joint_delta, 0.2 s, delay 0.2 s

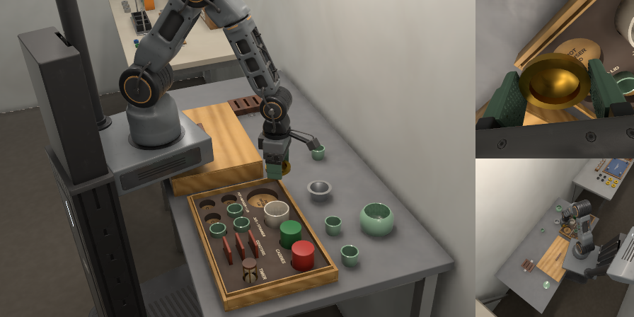R joints 47 29 128 1 23 0, 294 -253 918, 0 1 -100, -74 -67 -1, 67. Torso joints 581. Base. Camera -351 -1250 1725, 39 74 -55, 86 -51 -7

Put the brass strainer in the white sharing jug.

R645542435496523466496 B500500500
